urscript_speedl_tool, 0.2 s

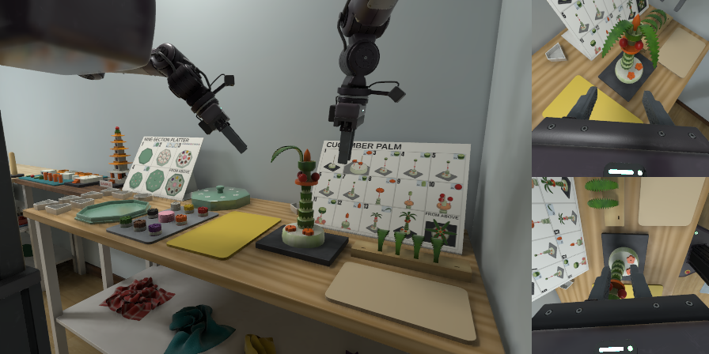R 181 70 649, -5 99 15, -44 11 -89, 30. L -63 51 735, 64 76 5, 7 0 -100, 70. Base. Camera 1095, 0 18 98, 100 0 0

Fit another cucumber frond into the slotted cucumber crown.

speedl(in_tool([0.216, -0.010, 0.107, 0.07, 0.16, 1.52]), a=5) # right
rq_move(186) # right
speedl(in_tool([0.000, 0.000, 0.000, 0.00, 0.00, 0.00]), a=5) # left
rq_move(93) # left
set_base([0.000, 0.000, 0.00])
